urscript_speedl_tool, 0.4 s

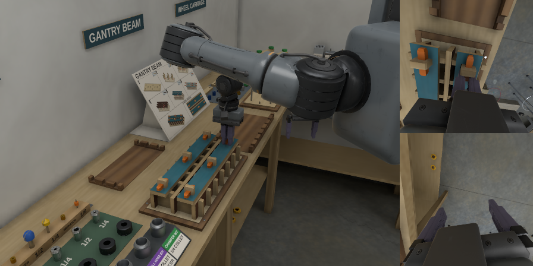R 408 697 1329, 0 100 0, 100 0 0, 94. L 90 607 1117, 0 100 -2, 92 0 -40, 11. Base. Camera 1551, 0 46 89, 100 1 0

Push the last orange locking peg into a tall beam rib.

speedl(in_tool([0.000, 0.000, 0.000, 0.00, 0.00, 0.00]), a=5) # right
rq_move(0) # right
speedl(in_tool([-0.031, -0.002, 0.000, 0.00, 0.00, 0.00]), a=5) # left
rq_move(255) # left
set_base([0.001, -0.001, -0.002])
